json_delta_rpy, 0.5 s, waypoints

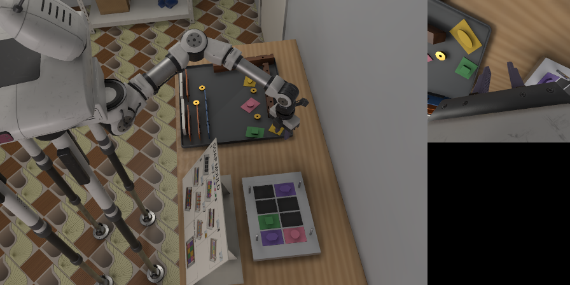R 822 -44 105, 0 0 -100, 47 -88 0, 37. Base. Camera 445 -861 1336, 7 56 -82, 97 -23 -7

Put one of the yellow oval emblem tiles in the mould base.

{"arm": {"position": {"x": 21.6, "y": 88.5, "z": -20.1}, "rotation": {"roll": -0.3, "pitch": -0.2, "yaw": 16.1}}, "base": {"forward": 0.0, "left": 0.1, "turn_left": 0.0}}
